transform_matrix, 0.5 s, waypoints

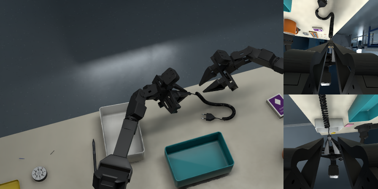R 488 -119 186, 1 87 -49, -100 4 5, 30. L 494 -50 182, 1 -87 -49, 100 3 -4, 11. Camera -257 402 1565, 50 -19 -85, -40 -92 -3
right matrix: -0.067 -0.998 0.009 0.488 -0.491 0.041 0.870 -0.119 -0.868 0.054 -0.493 0.186; gripper: 0.030
left matrix: -0.053 0.999 0.009 0.494 0.489 0.034 -0.872 -0.050 -0.871 -0.042 -0.490 0.182; gripper: 0.011

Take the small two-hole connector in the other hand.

right matrix: -0.064 -0.998 0.014 0.457 -0.488 0.043 0.872 -0.207 -0.871 0.049 -0.489 0.212
left matrix: -0.169 0.945 0.281 0.463 0.288 0.320 -0.902 -0.061 -0.942 -0.072 -0.327 0.302; gripper: 0.007
